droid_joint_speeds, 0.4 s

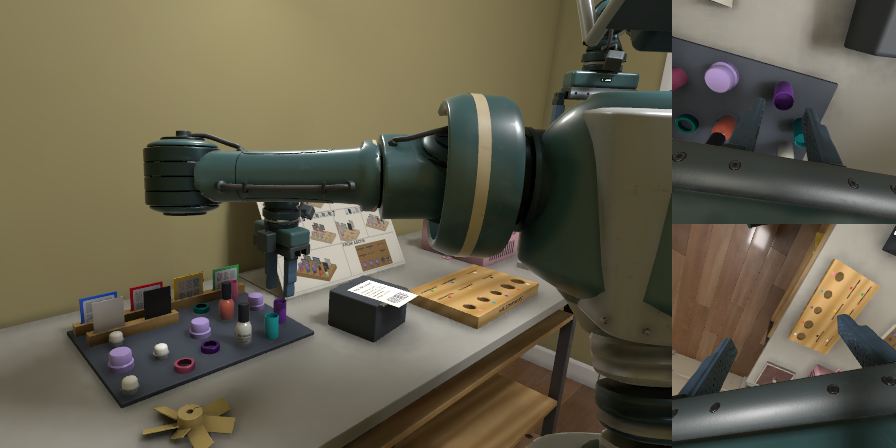R joints 132 23 -101 89 -52 97 -115, 411 -69 379, 0 0 -100, 0 100 0, 110. L joints 116 96 -124 110 -96 83 -24, 332 482 82, 1 0 -100, -63 -77 -1, 41. Torso joints 372. Base. Camera -482 317 414, 97 8 -24, 9 -99 5

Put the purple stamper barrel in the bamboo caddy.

[0.00, 0.00, 0.00, 0.00, 0.00, 0.00, 0.00, 0.00, -0.17, -0.09, -0.13, -0.09, -0.04, -0.30, 0.01, 0.62, 0.000, 0.000, 0.000, 0.000]
